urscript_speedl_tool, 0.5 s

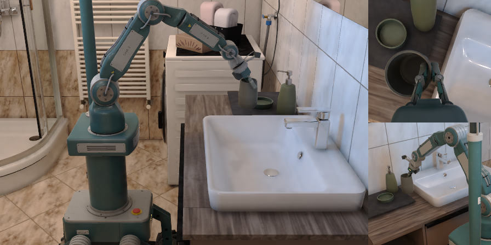R 295 605 1823, 57 81 14, 36 -10 -93, 6. Base. Camera 787, 0 39 92, 100 1 0

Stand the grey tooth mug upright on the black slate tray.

speedl(in_tool([-0.015, -0.074, 0.082, 0.05, 0.00, -0.08]), a=5)
rq_move(255)
set_base([0.000, 0.000, 0.000])
